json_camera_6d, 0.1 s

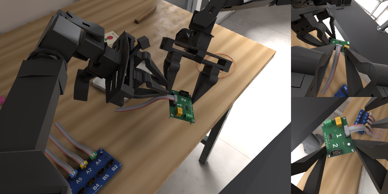R 76 -4 530, -33 93 19, -93 -28 -26, 54. L 31 -18 473, 77 41 49, 1 76 -65, 22. Camera 530, 3 -66 -75
{"right": {"position": [0.076, -0.004, 0.530], "rotation": [0.189, 0.257, -0.948, -0.926, -0.276, -0.259], "gripper": 0.054}, "left": {"position": [0.031, -0.018, 0.473], "rotation": [0.634, -0.507, -0.584, 0.010, 0.761, -0.649], "gripper": 0.022}}

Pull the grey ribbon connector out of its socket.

{"right": {"position": [0.076, -0.004, 0.531], "rotation": [0.188, 0.257, -0.948, -0.925, -0.277, -0.259], "gripper": 0.044}, "left": {"position": [0.042, -0.010, 0.482], "rotation": [0.637, -0.518, -0.571, 0.018, 0.750, -0.661], "gripper": 0.022}}
